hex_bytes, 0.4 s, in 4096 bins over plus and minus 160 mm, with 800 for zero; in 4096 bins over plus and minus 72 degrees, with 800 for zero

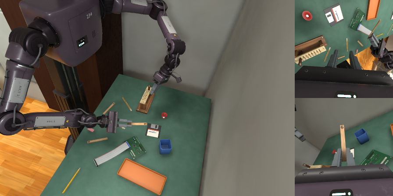R -37 901 606, 95 29 14, -2 48 -88, 12. L 90 818 778, -40 87 -28, -51 -47 -71, 30. Base. Camera 1077, 5 75 66, 100 -7 0

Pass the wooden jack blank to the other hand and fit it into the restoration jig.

7B061D8A69947D6736FFFA60A538576CB6DE89FB98800800800
